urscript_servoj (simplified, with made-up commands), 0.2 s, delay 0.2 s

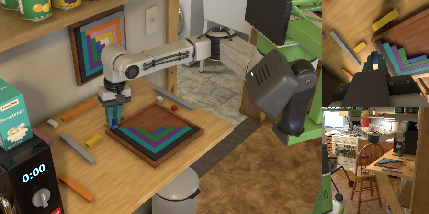R joints 100 78 -93 115 79 -85 96, 673 -369 1080, 12 5 -99, -98 -13 -13, 19. Torso joints 574. Base. Camera 878 679 1921, -27 -75 -60, -94 34 0
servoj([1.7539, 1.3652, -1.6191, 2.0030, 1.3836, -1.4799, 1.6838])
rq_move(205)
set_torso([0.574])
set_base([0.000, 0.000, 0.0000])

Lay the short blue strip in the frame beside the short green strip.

servoj([2.0640, 1.3466, -1.6844, 2.2213, 1.3810, -1.4331, 1.3382])
rq_move(255)
set_torso([0.573])
set_base([0.000, 0.000, -0.0001])
